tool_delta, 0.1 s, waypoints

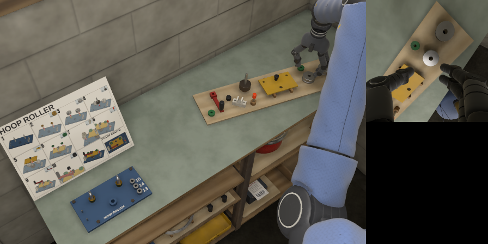R 503 1309 1311, -1 100 -1, 83 0 -55, 61, tips 0 -42 177, 15 41 178, -15 41 178. Base. Camera 1407, -1 79 62, 100 2 0

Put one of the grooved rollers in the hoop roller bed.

R523510531500502500500t500500500i500500500m500500500 B500500500
